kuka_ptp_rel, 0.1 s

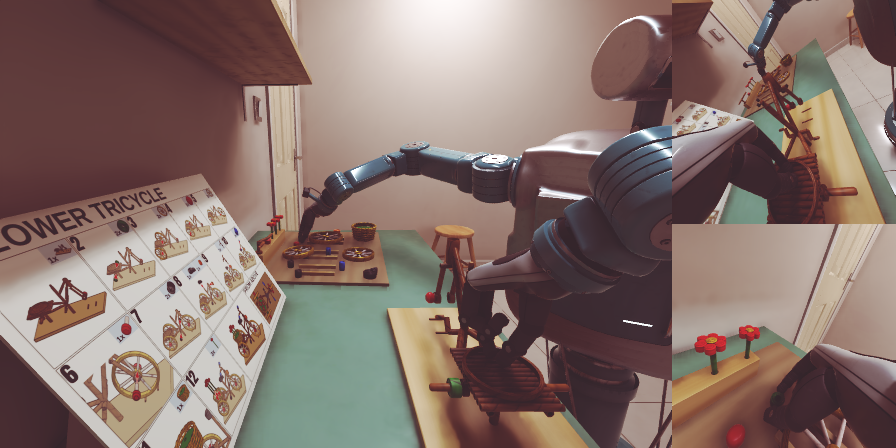R joints 90 119 -89 104 49 -68 129, 295 -754 823, 38 -21 -90, -50 -87 -1, 14, tips 16 24 125, 15 64 126, 6 43 74. L joints 102 -1 -65 52 101 -85 -54, 579 -74 892, 0 0 -100, 29 96 0, 0, tips 15 -39 124, 16 -55 125, 6 -44 74. Torso joints 137. Base. Camera 923 10 1121, -69 -67 -25, -69 72 -1

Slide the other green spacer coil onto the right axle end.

R: GRIP(0.0)
R: SET_thumb({thumb_x 0.5, thumb_y 1.3, thumb_z 0.2})
R: SET_index({index_x 0.5, index_y -1.6, index_z -0.3})
